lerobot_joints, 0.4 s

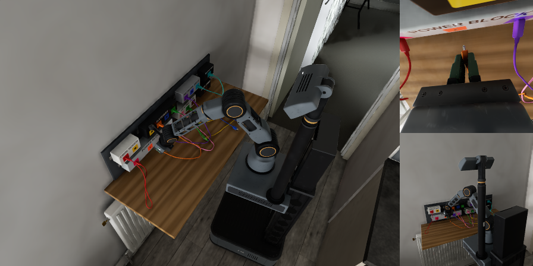R joints -23 29 102 -25 29 49, 562 174 987, 42 -4 -91, -11 -99 0, 11. Torso joints 528. Base. Camera 34 859 2099, 26 -59 -76, -92 -40 0
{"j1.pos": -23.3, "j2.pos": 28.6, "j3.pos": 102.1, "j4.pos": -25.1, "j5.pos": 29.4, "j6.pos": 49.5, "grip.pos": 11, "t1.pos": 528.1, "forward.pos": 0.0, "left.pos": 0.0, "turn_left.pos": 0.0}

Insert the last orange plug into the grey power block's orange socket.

{"j1.pos": -23.2, "j2.pos": 29.6, "j3.pos": 100.6, "j4.pos": -26.1, "j5.pos": 30.5, "j6.pos": 52.3, "grip.pos": 0, "t1.pos": 528.1, "forward.pos": 0.0, "left.pos": 0.0, "turn_left.pos": 0.0}
